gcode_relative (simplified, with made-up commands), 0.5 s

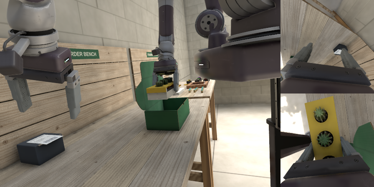R 266 -152 195, 11 42 -90, 97 -26 0, 78. L 487 275 245, 27 -35 -90, 96 10 25, 94. Base. Camera 241 598 301, 17 -97 -15, -98 -15 -13

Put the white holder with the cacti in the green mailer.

T1 G91 G1 X-32.9 Y-110.4 Z-0.7 A0.1 B0.0 C0.5 S75.4
T2 G91 G1 X0.0 Y-0.4 Z0.1
